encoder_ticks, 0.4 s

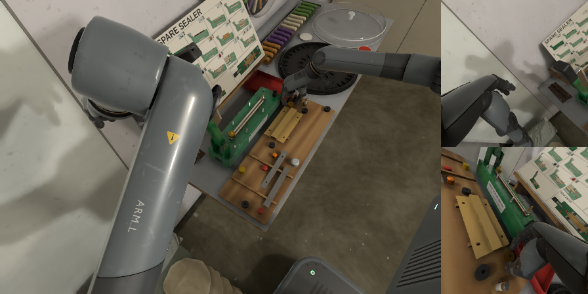R joints 25 60 -34 70 96 -47 -49, 589 -434 876, 0 0 -100, 78 63 0, 14, tips 16 25 124, 25 67 125, 6 44 75, -13 41 66. L joints 66 64 -36 118 65 -96 59, 584 167 1311, 0 0 -100, -100 0 0, 96, tips 17 13 122, 29 -106 123, 6 -107 125, -18 -107 121. Torso joints 782. Base. Camera 268 260 1660, 41 -37 -83, -74 -67 -7
2331,2732,1661,2840,3141,1517,1488,14,16,25,124,25,67,125,6,44,75,-13,41,66,2794,2773,1643,3386,2787,953,2715,96,17,13,122,29,-106,123,6,-107,125,-18,-107,121,782,0,0,2048

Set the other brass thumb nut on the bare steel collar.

2336,2726,1657,2831,3137,1515,1480,4,17,33,124,25,61,125,6,44,75,-13,41,66,2795,2772,1642,3384,2786,953,2714,96,17,13,122,29,-106,123,6,-107,125,-18,-107,121,782,0,0,2048
